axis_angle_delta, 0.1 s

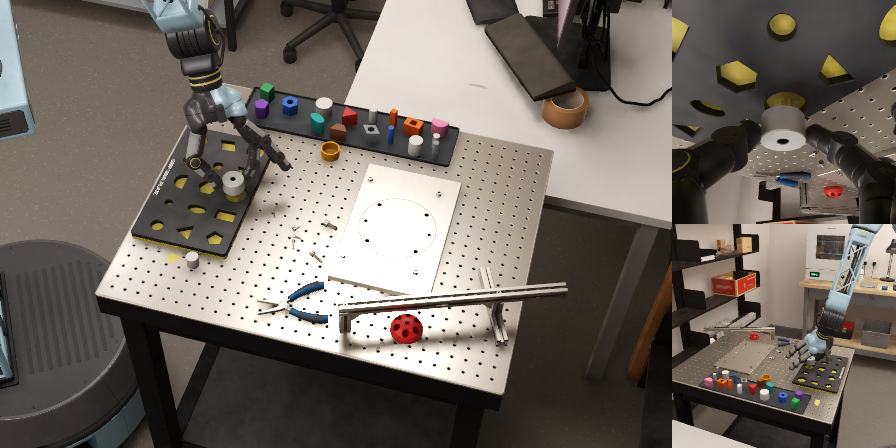R 510 -261 942, 7 -49 -87, 99 11 2, 37, tips 0 -32 176, 30 99 175, 0 28 178, -30 99 175. Base. Camera 283 -1594 2383, 20 61 -76, 95 -30 1

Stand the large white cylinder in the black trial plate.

position: 0.1 -0.1 -0.2; gripper: 2.2; thumb: 0.0 0.8 -0.2; index: 0.0 0.0 0.0; middle: 0.0 -1.1 -0.4; ring: 0.0 0.0 0.0
base: 0.0 0.0 0.0
